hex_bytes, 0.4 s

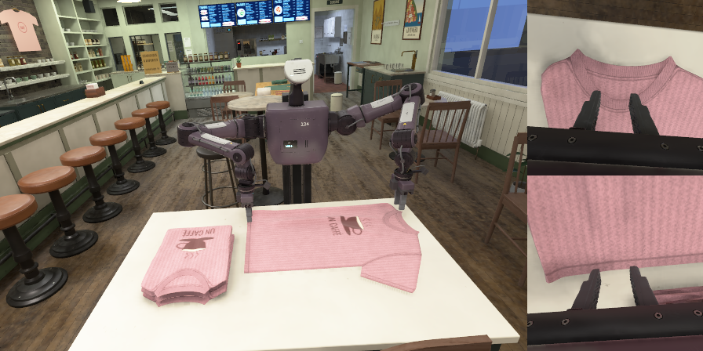R -106 689 1089, 0 100 -4, 1 -4 -100, 37. L 525 671 1086, 0 100 -2, 1 -2 -100, 37. Base. Camera 752, -3 42 91, 100 7 0

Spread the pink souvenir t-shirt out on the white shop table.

813B8B80E83E7F480CA1D80AB678688197FA7F6A39800800800
